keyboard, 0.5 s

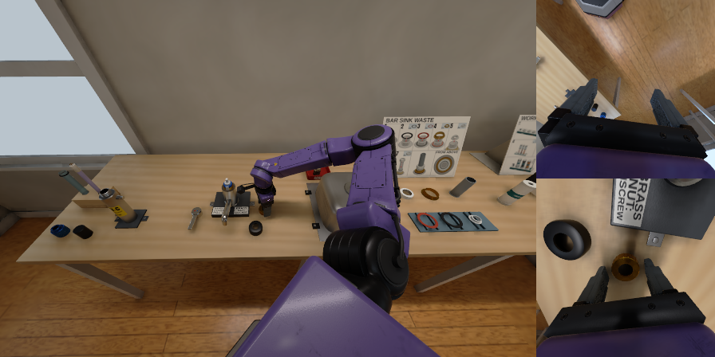R -17 638 453, 0 100 0, -34 0 94, 64. L -545 267 -36, 0 100 0, -69 0 -73, 94. Base. Head -46 45. Camera 666, 0 71 70, 100 0 0

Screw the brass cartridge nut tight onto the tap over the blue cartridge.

R> f7 x40
